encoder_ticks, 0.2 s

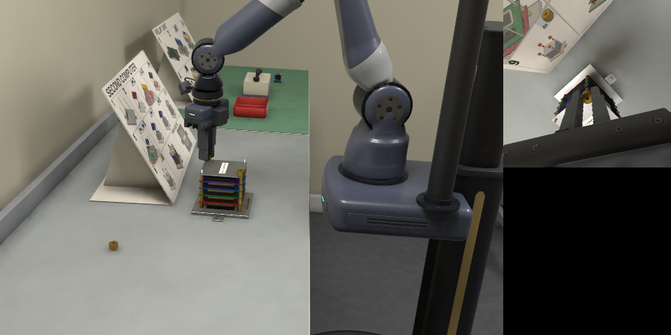R joints -8 30 100 0 50 -146, 449 57 110, 0 0 -100, -44 -90 0, 15. Torso joints 537. Base. Camera 263 1322 605, 6 -92 -38, -100 -8 4
1956,2386,3190,2052,2614,385,15,537,0,0,2048

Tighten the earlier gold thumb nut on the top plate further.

1955,2386,3189,2048,2617,707,8,537,0,0,2048
